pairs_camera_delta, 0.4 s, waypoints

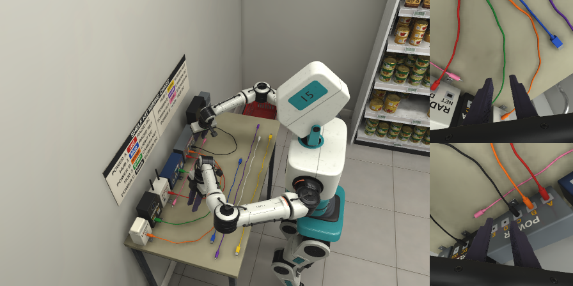R -85 -30 1870, -20 41 89, -89 30 -34, 32. L -102 288 1566, -25 79 55, 52 59 -61, 32. Base. Camera 1431, -6 -69 -72

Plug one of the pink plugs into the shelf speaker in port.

R: position x=+19 y=-34 z=+36 rotation rx=+2.1 ry=+14.9 rz=+19.4 | L: position x=+60 y=+49 z=-50 rotation rx=-1.5 ry=-17.6 rz=-18.4 | base forward=+0 left=+0 turn_left=+0.0
